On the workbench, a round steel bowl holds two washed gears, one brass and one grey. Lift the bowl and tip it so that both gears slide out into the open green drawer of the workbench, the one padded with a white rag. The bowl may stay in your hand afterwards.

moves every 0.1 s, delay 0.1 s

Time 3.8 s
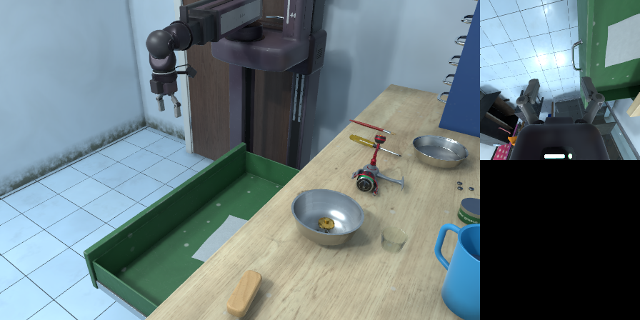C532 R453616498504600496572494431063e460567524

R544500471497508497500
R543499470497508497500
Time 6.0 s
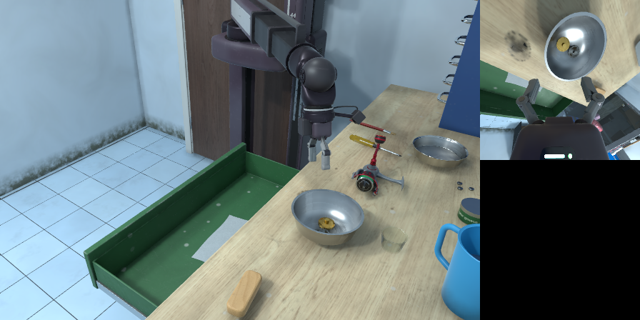C532 R547614427506595470519469407063e540568467

hold
hold
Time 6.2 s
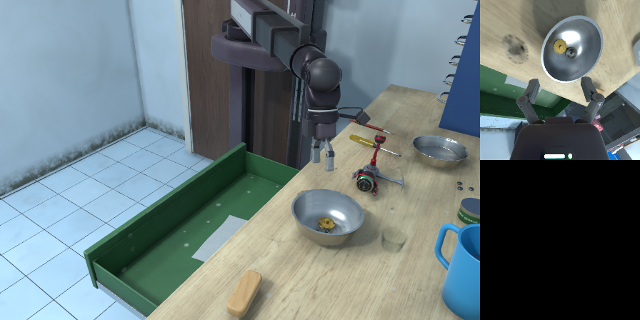C532 R549614426506595470518469407063e542567465

R500501500
R500505500e499505501
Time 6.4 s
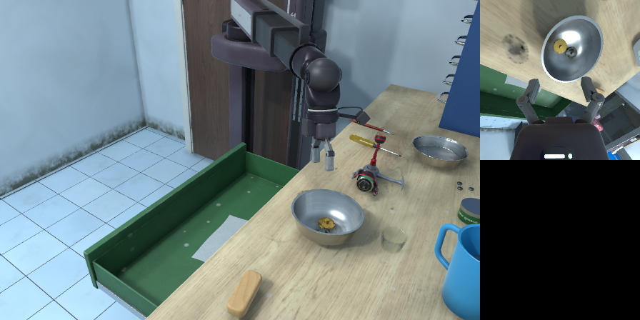C532 R549614426506595470518469407063e542567466

R500511500e499512501
R500519500e499518500
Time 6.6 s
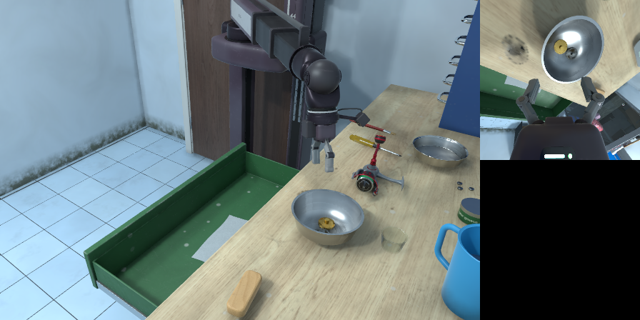C532 R549615426506595470518469407063e542568466

R500526500e500522499
R500529500e500523498
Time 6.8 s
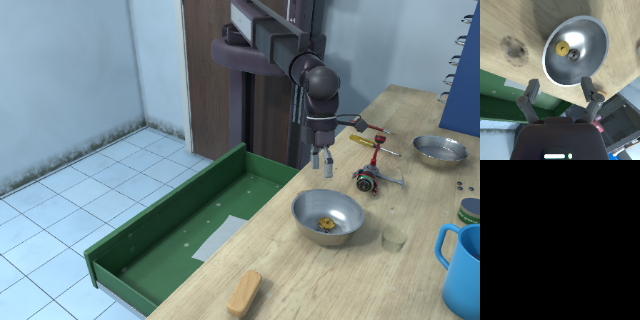C532 R549620426506595470519469407063e542572466

R500528500499500499500e500522499
R500527500e500522500
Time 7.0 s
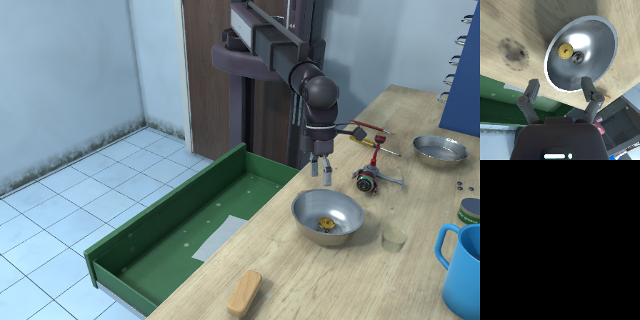C532 R549625426506595471519470406063e542577465

R500527500e500522500
R500527500e500522500
